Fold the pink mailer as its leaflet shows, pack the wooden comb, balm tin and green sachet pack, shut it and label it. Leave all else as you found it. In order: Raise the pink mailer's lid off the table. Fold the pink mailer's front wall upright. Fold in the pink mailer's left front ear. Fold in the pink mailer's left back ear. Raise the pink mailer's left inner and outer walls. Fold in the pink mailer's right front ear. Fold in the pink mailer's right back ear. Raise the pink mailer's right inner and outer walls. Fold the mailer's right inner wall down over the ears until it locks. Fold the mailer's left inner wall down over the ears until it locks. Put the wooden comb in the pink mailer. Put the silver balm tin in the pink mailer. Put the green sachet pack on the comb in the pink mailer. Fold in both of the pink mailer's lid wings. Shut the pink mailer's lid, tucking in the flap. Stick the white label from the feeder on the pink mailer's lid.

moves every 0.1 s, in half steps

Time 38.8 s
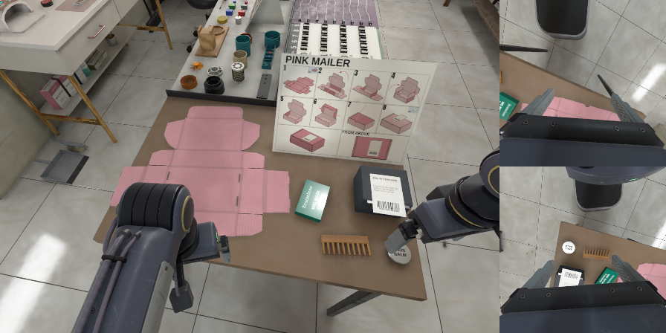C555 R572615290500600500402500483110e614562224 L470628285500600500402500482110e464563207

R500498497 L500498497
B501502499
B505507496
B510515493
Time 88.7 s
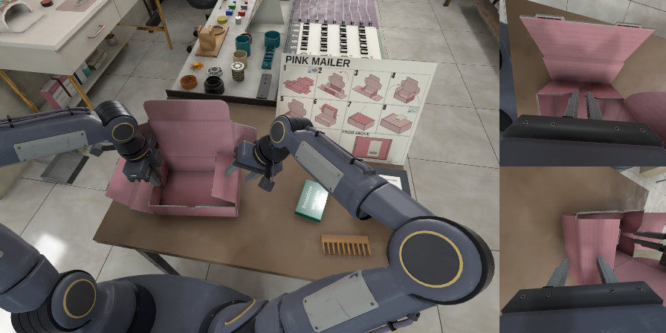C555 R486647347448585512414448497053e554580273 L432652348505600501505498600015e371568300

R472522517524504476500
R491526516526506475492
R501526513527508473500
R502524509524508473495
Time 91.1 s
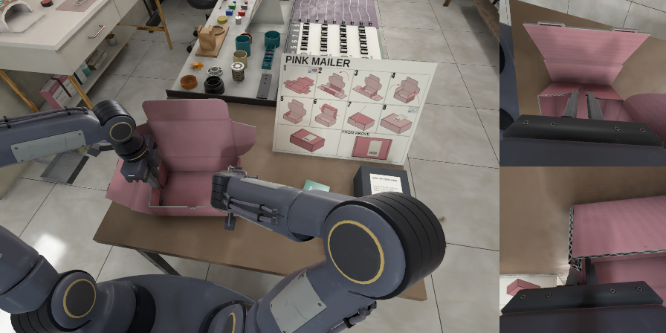C555 R488660351503580560400501503008e532566274 L431651347505600501505499600017e370568299

R497514500500502503508
R497516500
R499522501
R499524501
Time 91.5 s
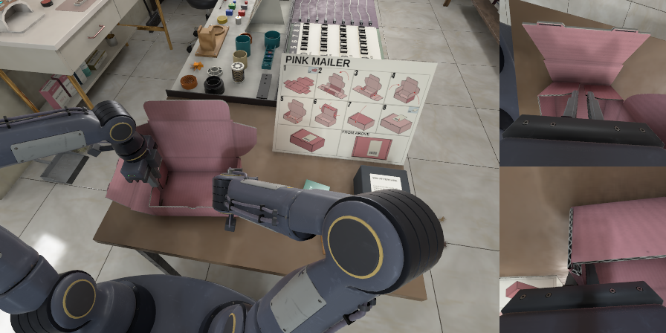C555 R488662351502580560400500503009e532566275 L431651347505600501505499600017e371567300

R499522501
R499522501
R499522501
hold
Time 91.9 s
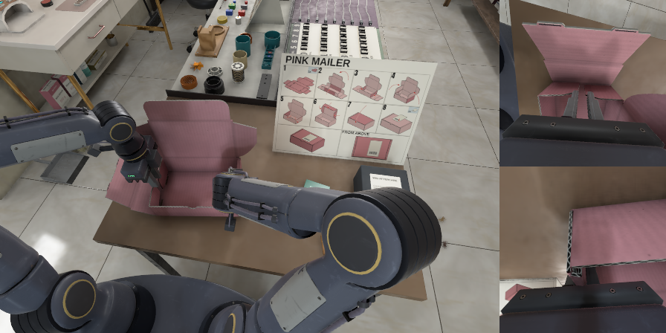C555 R488663351502581558400500504010e532566276 L431651347505600501505499600017e371568300

R499518501503500500506
hold
hold
hold
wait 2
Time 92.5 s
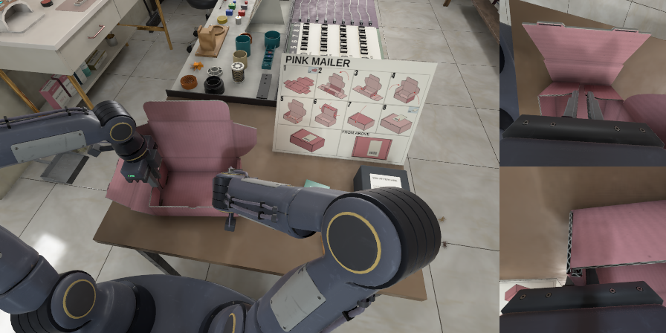C555 R487663351502582558400500504009e532566277 L431651347505600501505499600016e371568300

R500514503 L492474497
R500512503 L485438498497498500504
R500508503 L479418500497492497500
R500506503 L469422501496484493507
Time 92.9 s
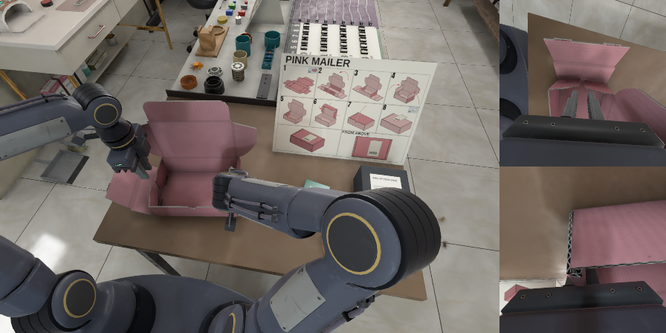C555 R487663351502582558400500503009e532566276 L427639347507600499501501600018e370566293

L453444499491468487500
L439468498488454481513
L434484498486446478500
L434490498486446478505
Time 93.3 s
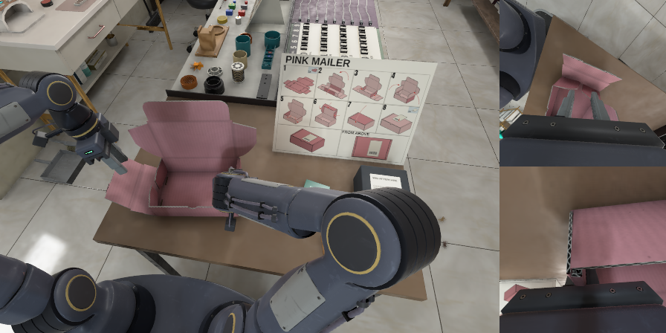C555 R487663351502582558400500503009e532566276 L415632346522597495468512594036e370563280

L434494498486446478500
L435498499484448479505
L443506500481450479500
L450518501481452479503
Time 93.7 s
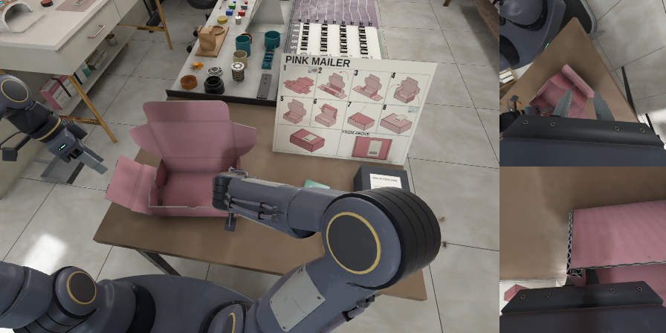C555 R487663351502582558400500503009e532566276 L402632346539592496439530573044e372561273

R500506503 L459532502479454479500
L469542501476458482504
L476552503474460483500
L477558504476462482503
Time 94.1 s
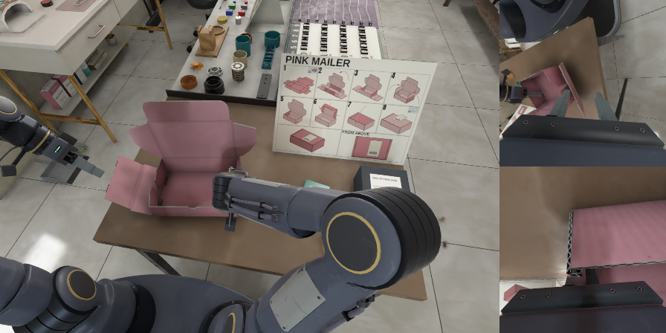C555 R487663351502582558400500503009e532566276 L395642347554584494426550544051e370562277

L477562504474462480500
L480560505473462481503
L480560505473462481500e460524539
L481554506477464483500
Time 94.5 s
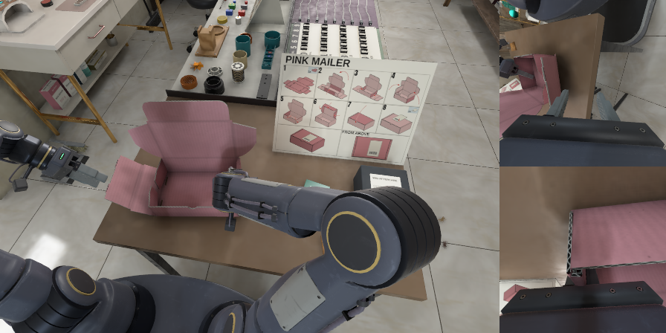C555 R487663351502582558400500503009e532566276 L390655348567574496426567511054e363567286

L489534502485478489500
hold
hold
L500498500
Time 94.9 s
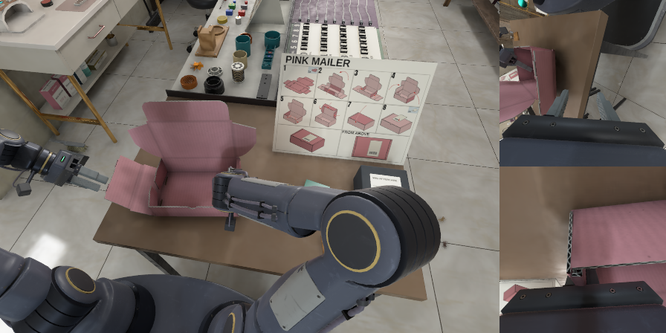C555 R487663351502582558400500503009e532566277 L390658349569572497428569503054e360569289

L506498497500500500500
L536500492500498500500
L569498487500496500500
L581488489500496500500
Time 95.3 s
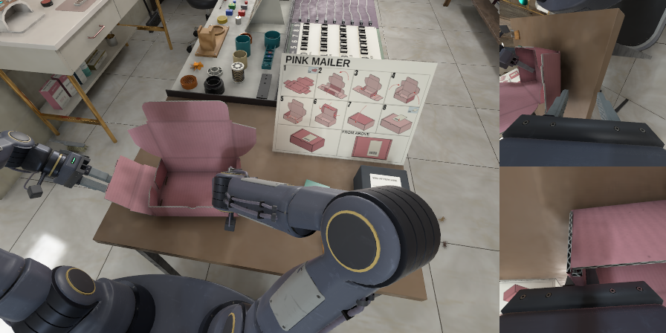C555 R487663351502582558400500503009e532566277 L399658347570572498428570502054e362568287

L583476493
L580468496
L578466497501500501500
L574464499501500510500
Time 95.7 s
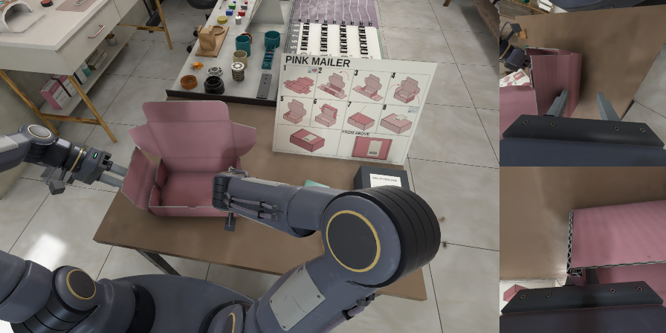C555 R487663351502582558400500503009e532566277 L416651346568573499427568501054e366565284

L572464500505500517500
L571472504512500522500
L565488509517498525500
L557502513523498525500
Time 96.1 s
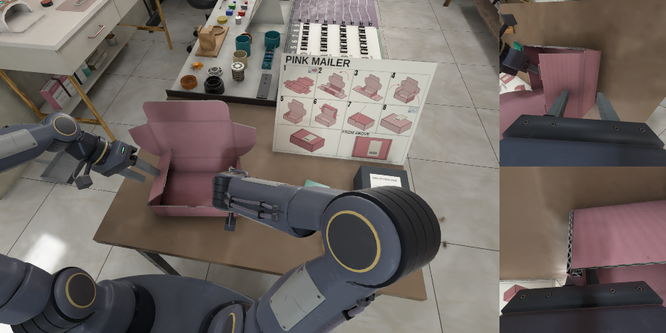C555 R487663351502582558400500503009e532566277 L430647348554584506416554506054e369563281

L546514515526496523495
L526524517527496521500
L509528516526494523490
L499528514526492523500
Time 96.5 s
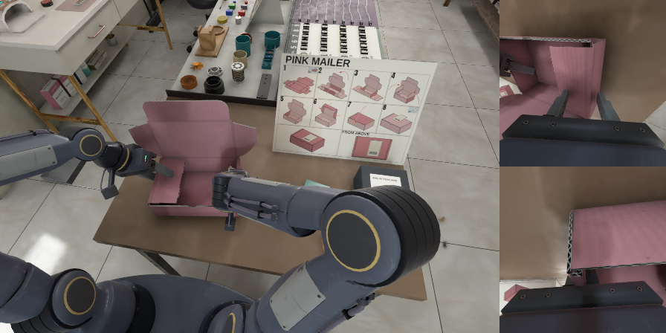C555 R487663351502582558400500504009e532566277 L435651351539589524408537512052e370563282

R500506503506502500500 L495524510526492523486
L494522505525490526500
L496522504525490526494
L494522503524488524496
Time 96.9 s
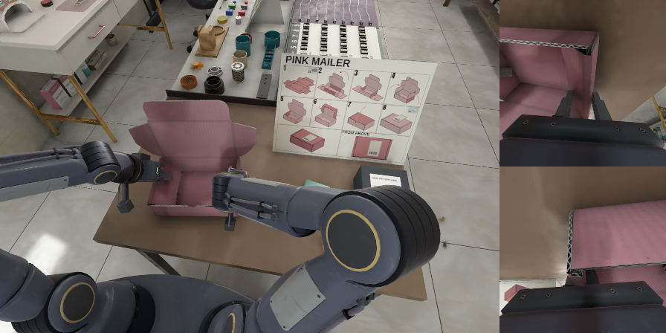C555 R487663351502582558400500504009e532566277 L434655353521587544402518511035e372562283

L496526501523488523497
L496526501523486523500
L494524503521486521477
L487516504515490514500
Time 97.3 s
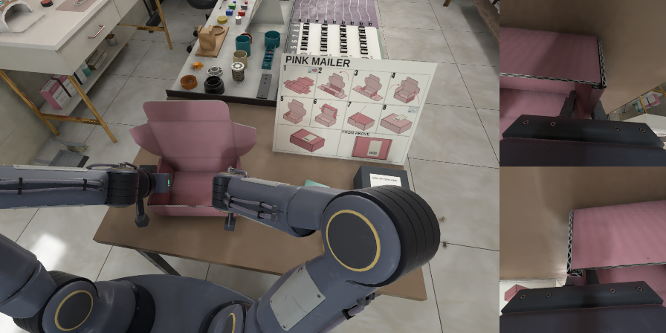C555 R487663351502582558400500504009e532566277 L433660353503581559400502503024e376563292

L490510501505496506490
L486508502500498503490
L486506502498498504490
L487504501498498504490
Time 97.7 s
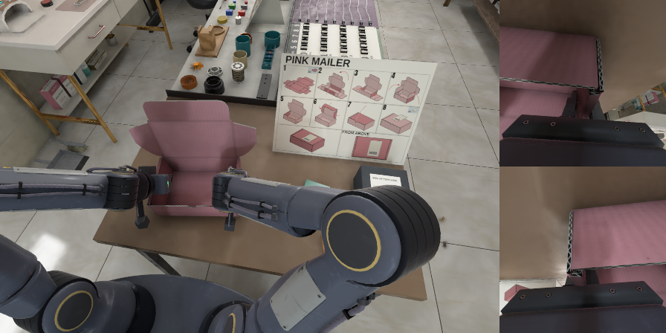C555 R487663351502582558400500504009e532566277 L432659353504580560400502503018e376562291

L489502502500498506490
L490502501498498507492
L493502501498498504493
L496502501498498504494
